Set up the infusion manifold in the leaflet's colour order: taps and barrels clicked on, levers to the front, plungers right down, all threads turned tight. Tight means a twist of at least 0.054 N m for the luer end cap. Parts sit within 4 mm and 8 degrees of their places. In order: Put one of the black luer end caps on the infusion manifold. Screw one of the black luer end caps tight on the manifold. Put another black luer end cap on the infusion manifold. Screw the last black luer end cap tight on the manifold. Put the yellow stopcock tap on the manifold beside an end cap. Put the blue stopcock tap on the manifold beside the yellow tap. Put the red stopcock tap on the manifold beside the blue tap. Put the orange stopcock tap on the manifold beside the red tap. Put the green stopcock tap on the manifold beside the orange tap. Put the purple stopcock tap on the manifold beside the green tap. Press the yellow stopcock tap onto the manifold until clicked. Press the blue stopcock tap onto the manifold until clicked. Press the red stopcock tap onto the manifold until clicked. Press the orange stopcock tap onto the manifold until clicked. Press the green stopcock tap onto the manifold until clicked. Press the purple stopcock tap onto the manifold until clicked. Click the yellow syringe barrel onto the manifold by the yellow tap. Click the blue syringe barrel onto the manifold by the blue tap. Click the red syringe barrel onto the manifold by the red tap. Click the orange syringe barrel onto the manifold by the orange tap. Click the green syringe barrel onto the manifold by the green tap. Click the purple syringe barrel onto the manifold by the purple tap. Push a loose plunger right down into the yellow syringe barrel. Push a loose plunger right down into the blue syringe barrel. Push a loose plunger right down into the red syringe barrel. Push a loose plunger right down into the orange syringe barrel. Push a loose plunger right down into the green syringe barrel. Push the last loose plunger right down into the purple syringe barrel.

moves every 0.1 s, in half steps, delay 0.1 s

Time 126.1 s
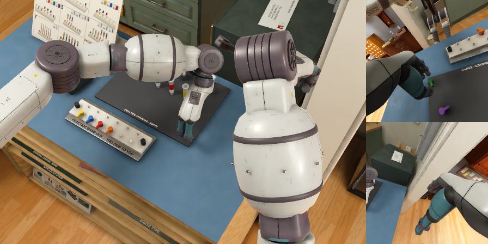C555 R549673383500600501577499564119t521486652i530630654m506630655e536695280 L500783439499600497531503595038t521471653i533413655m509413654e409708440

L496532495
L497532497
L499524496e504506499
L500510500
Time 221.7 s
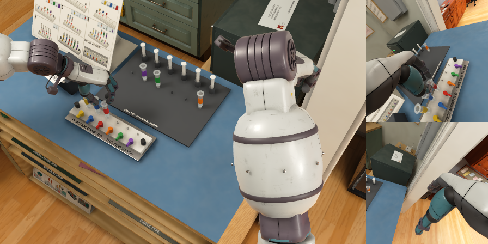C555 R549673383500600501577499564119t521486652i530630654m506630655e536694280 L427762454504600501405504469020t522462653i533422655m509422655e286699437

Lt500495500i500506500m500506500
Lt500498500i500502500m500502500
Lt500495499i500504499m500503499
Lt499499500i500501500m500502500
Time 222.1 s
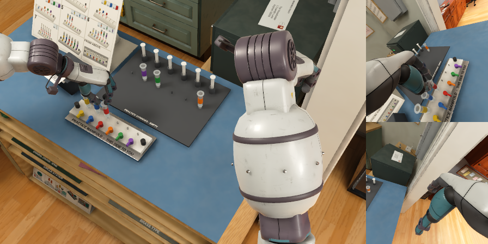C555 R549673383500600501577499564119t521486652i530630654m506630655e536694280 L427762454504600501405504469005t522455653i534430655m509429654e286699437

Lt500496499i500502499m500503499
Lt501491497i499504498m500505498
Lt500499500i500499500m500499500
Li500498501m500499501
L502506499
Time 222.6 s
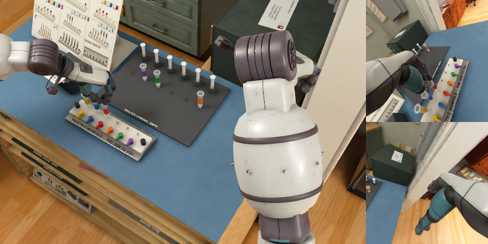C555 R549673383500600501577499564119t521486652i530630654m506630655e536694280 L427762454504600501405504469000t522451652i533432654m509431654e286699437

L502512499
L500518500t500501500
L499520503
L498528501m500498501
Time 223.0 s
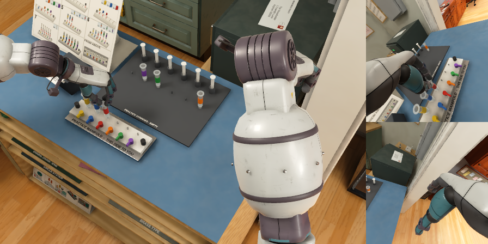C555 R549673383500600501577499564119t521486652i530630654m506630655e536694280 L427764454504600501405505469003t521454653i533430655m509432653e287699437

L498536501
L497544503m500496503
L497546505m501495503
L497542503t500501501m501494504
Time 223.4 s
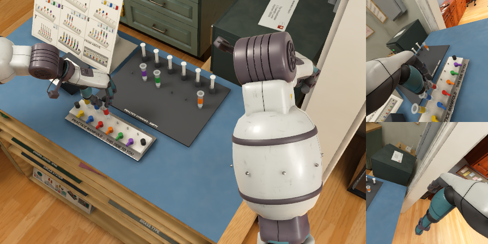C555 R549673382500600501577499564119t521486652i530630654m506630655e536694279 L427766455505600502405505469001t521453652i533430655m508433652e287700437

Li501500499
Lm501493504
Lt500502501m501492505
L499532504t500503501
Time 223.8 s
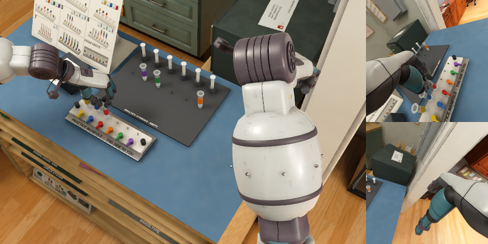C555 R549673382500600501577499564119t521486652i530630654m506630655e536695279 L427766454505600502405505469001t521452653i534430654m509432652e287700437

L501522502t500499500i499500500m500496502
L501510502t501494498i499503499m500500501
L501502502t501489496i498505498m500503499
L501500502t502489496
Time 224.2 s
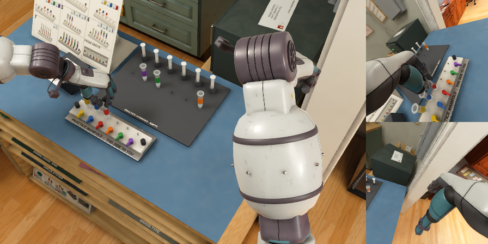C555 R549673383500600501577499564119t521486652i530630654m506630655e536695280 L427766454504600502405504469000t521450652i534431654m509432653e287700437

hold
hold
Lt501497499i500503499m500499500
Lt501501501i500502500m500497502
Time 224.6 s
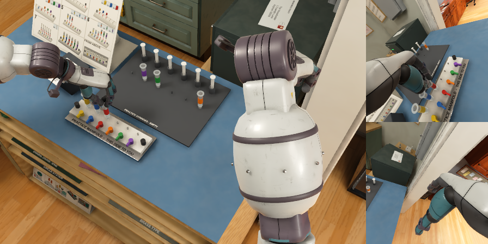C555 R549673383500600501577499564119t521486652i530630654m506630655e536694280 L427766454504600501405504469000t521448651i533430654m509434652e287700437

L500498500t501502501i500501500m500496502
L500496500t500510502i500494501m500491502
L500496500t500517502i501487501m500485502
Lt500518501i500485500m500485500
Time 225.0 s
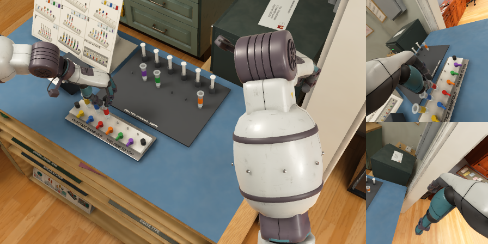C555 R549673383500600501577499564119t521486652i530630654m506630655e536694280 L427765455504600501405504469005t522453652i533428654m509428654e287700437

Li500490500m500490500
Lt500506500
hold
hold
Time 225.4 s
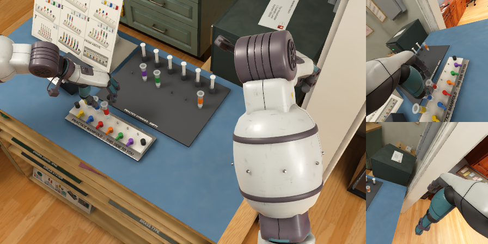C555 R549673383500600501577499564119t521486652i530630654m506630655e536694280 L427765455504600501405504469033t522469653i534415655m509415654e287700437

L500500500
hold
L500506500
L502518499501500502500
L502532499499500504500
L503540501499500504500
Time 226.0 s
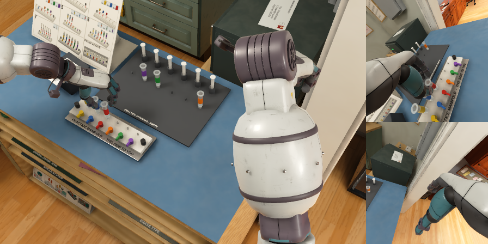C555 R549673383500600501577499564119t521486652i530630654m506630655e536694280 L427767454503600501405504469033t522469653i534415655m509415654e287700437

L501542502499500504500
L500538500499500504500
L500526500499500503500
hold
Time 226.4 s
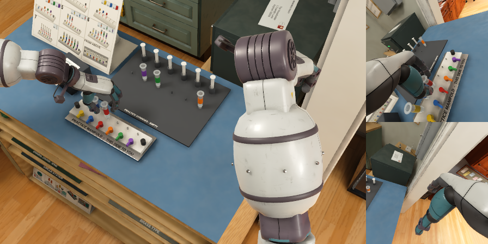C555 R549673383500600501577499564119t521486652i530630654m506630655e536694280 L427775455500600500405500469033t522469653i534415655m509415654e290700439

hold
hold
Lt500495500i500504500m500503500
Lt500493500i500505500m500504500
Li500505500m500504500
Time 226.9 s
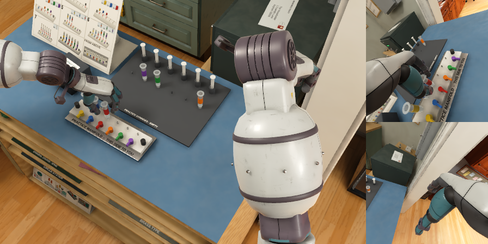C555 R549673383500600501577499564119t521486652i530630654m506630655e536694280 L427775455500600500405500469030t522467653i534417655m509416654e290701439

Lt500495500i500505500m500504500
Lt500496500i500505500m500504500
Lt500496500i500505500m500504500
Lt500496500i500506500m500504500
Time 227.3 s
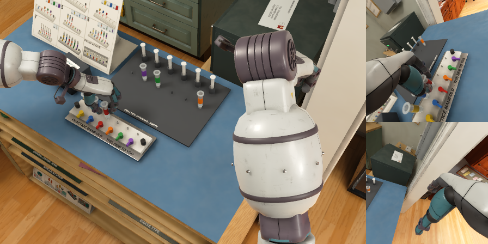C555 R549673383500600501577499564119t521486652i530630654m506630655e536694280 L427775455500600500405500469018t522460653i534423655m509421654e290701439

Lt500495500i500505500m500504500
Lt499495500i500506500m500504500
Lt499500500i500501500m500504501
Lm500501500
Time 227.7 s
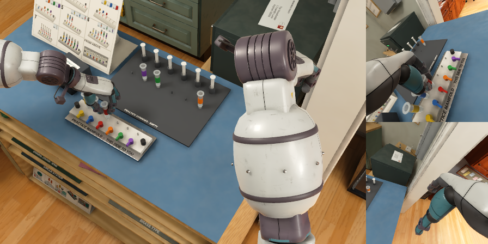C555 R549673383500600501577499564119t521486652i530630654m506630655e536694280 L427775455500600500405500469010t522457654i534428655m509426654e290701439

Lt501491497i499505498m500503498
Lt502482495i498509497m500505497
Lm500506497
Lt501484495
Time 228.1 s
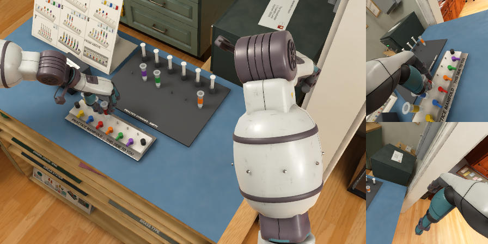C555 R549673383500600501577499564119t521486652i530630654m506630655e536694280 L427775455500600500405500469007t522455653i534429655m509427654e290701439

Li498508497
hold
Lt501486495
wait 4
L502496499
L502494499
L500492500
Lt501483495i499509497m499507497
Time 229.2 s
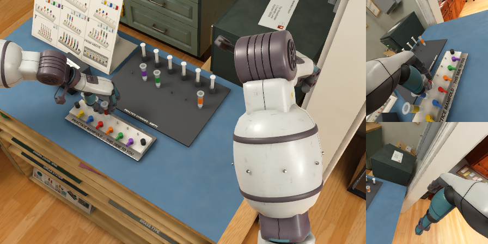C555 R549673383500600501577499564119t521486652i530630654m506630655e536694280 L427775455500600500405500469007t522455653i534429655m509427654e290701439

L500494500t502481493i498510496m499508496
Lt502479493i498511496m499509496
hold
L500496500
L499500498
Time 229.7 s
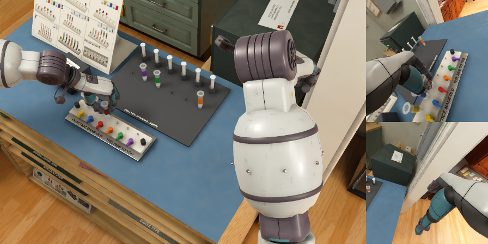C555 R549673383500600501577499564119t521486652i530630654m506630655e536694280 L427775455500600500405500469006t522455653i534429655m509427654e290701439

L499500496t501490497i499506498m500505498
Lt500501500i499500500m500501500
L499500498i500499500m500499500
hold
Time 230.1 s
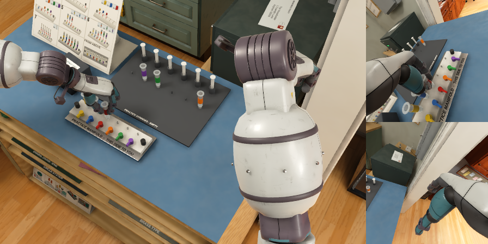C555 R549673383500600501577499564119t521486652i530630654m506630655e536694280 L427775454500600500405500469008t522455653i534429655m509426654e290701439

Lt500500499i500499500m500499500
Li500499500m500499500
Lt500505500i500495500m500495500
Lt500510500i500490499m500490500
Lt500511500i499489499m500488499
Lt500507500i499493500m500493500
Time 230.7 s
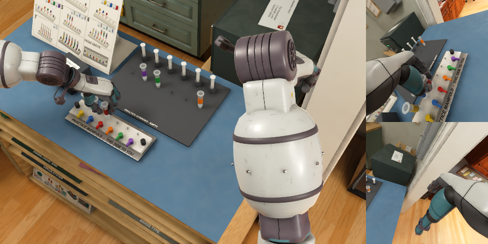C555 R549673383500600501577499564119t521486652i530630654m506630655e536694280 L427775454500600500405500469019t522461653i534423655m509420654e290701439

Lm500499500
Lm500503500
Lm500503500
hold
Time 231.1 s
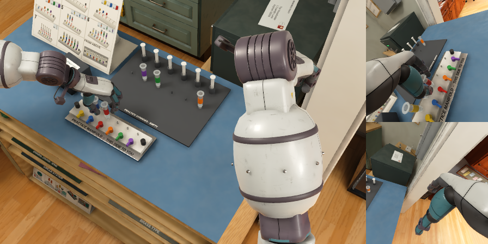C555 R549673383500600501577499564119t521486652i530630654m506630655e536694280 L427775454500600500405500469032t521468653i533416655m509415654e290701439

L500494500
L500484500
L500464500
L500442500
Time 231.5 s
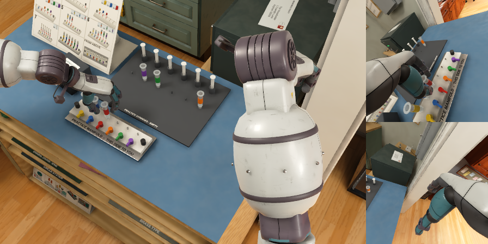C555 R549673383500600501577499564119t521486652i530630654m506630655e536694280 L427773454500600500405500469032t521468653i533416655m509416654e290700439

L511430501t500501500i500499500m500499500
L529432505e524478516
L556442512
L585454517
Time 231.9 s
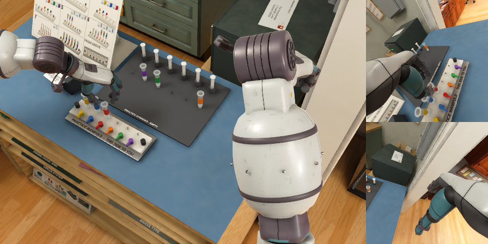C555 R549673383500600501577499564119t521486652i530630654m506630655e536694280 L431760455500600500405500469033t521469653i533415655m509416654e291698439

L603472520
L610482522
L610488522e608472537
L609496520e613474531
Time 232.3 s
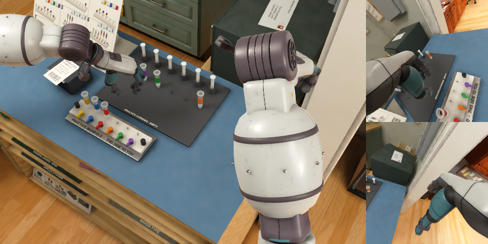C555 R549673383500600501577499564119t521486652i530630654m506630655e536694279 L451754459500600499405499469033t521469653i533415655m509416654e309693448

L609500520e611480526
L609504520e607490520
L610510522e610492515
L610516522e612494510
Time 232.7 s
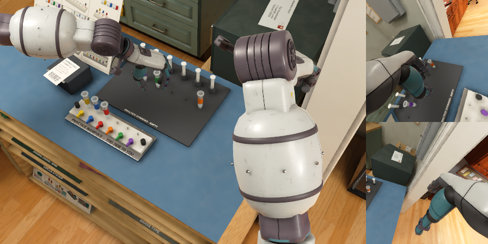C555 R549673383500600501577499564119t521486652i530630654m506630655e536694280 L473754463499600499405499469033t521469653i533415655m509415654e332689453

L610518522
L607522520
L600530518
L590534518e591516494
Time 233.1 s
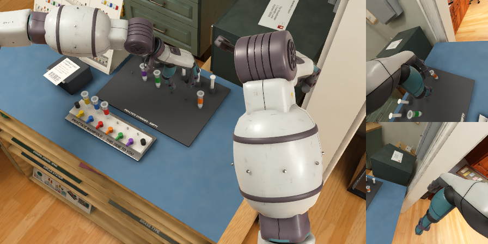C555 R549673383500600501577499564119t521486652i530630654m506630655e536694280 L495758467499600499405499469033t521469653i533415655m509415654e355689455

L566538515e567514493
L539536511
L516530505
L503524501
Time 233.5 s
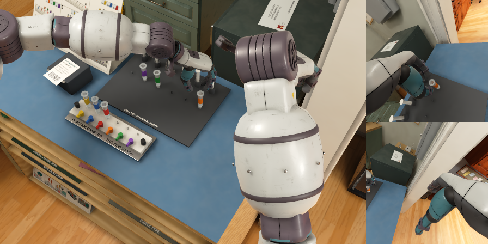C555 R550673383500600501577499564119t521486652i530630654m506630655e536694280 L508765470499600500405499469034t521469653i533415655m509415654e370692453

L499514503
L498510501
hold
hold
